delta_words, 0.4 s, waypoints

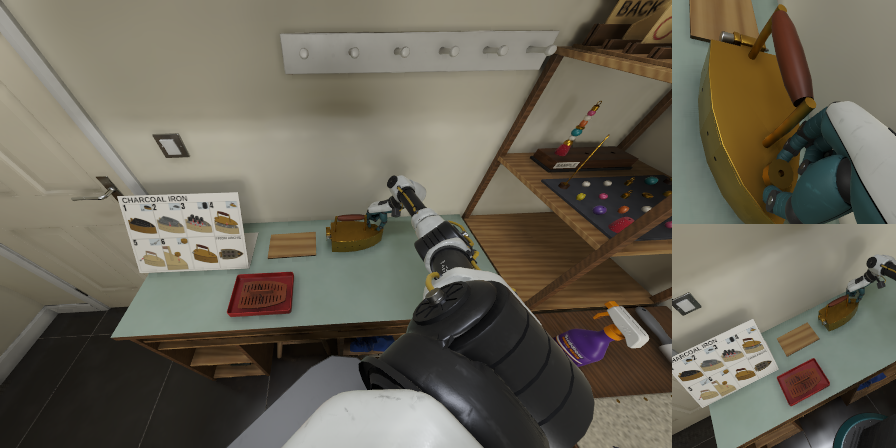R 156 671 637, -3 100 -7, -87 1 50, 11, tips 15 29 124, 16 67 125, 7 43 73, -10 40 65, -21 40 58. Base. Camera 761, 0 72 70, 100 0 0

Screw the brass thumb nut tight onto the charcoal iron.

R away 1 tipnear 1 cw 19 tipleft 1 close 11t502522492i503477492m500500495r500500496l501501496 B500500500
